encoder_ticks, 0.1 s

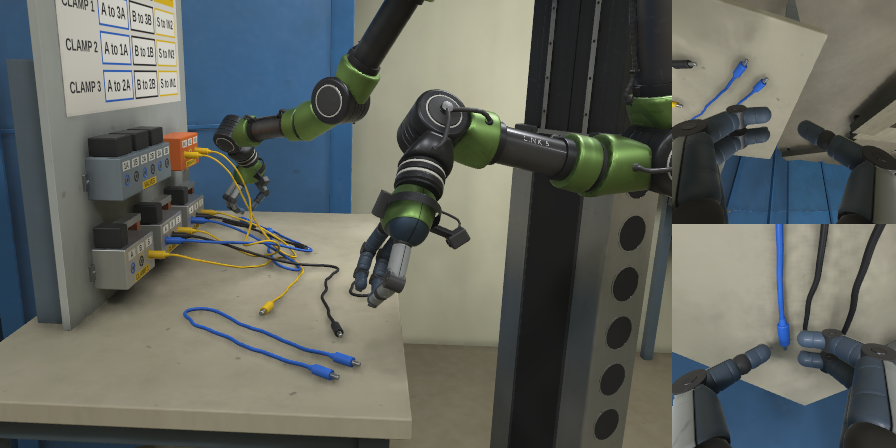R joints 59 28 53 -42 -81 -68, 308 -751 34, 7 -19 -98, 94 35 0, 26, tips 0 -22 129, 12 21 131, -12 21 130. L joints -16 -20 123 -39 -80 -87, 430 188 133, 37 -13 -92, 34 94 0, 26, tips 0 22 129, 12 -21 131, -12 -21 130. Torso joints 770. Base. Camera 764 797 405, -41 -88 -25, -91 43 1
2720,2364,2648,1572,1128,1271,26,0,-22,129,12,21,131,-12,21,130,1868,1825,3448,1604,1137,1060,26,0,22,129,12,-21,131,-12,-21,130,770,0,0,2048

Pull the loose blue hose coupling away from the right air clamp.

2721,2367,2632,1570,1136,1281,25,0,-22,129,12,21,131,-12,21,130,1868,1825,3447,1604,1137,1060,26,0,22,129,12,-21,131,-12,-21,130,770,0,0,2048
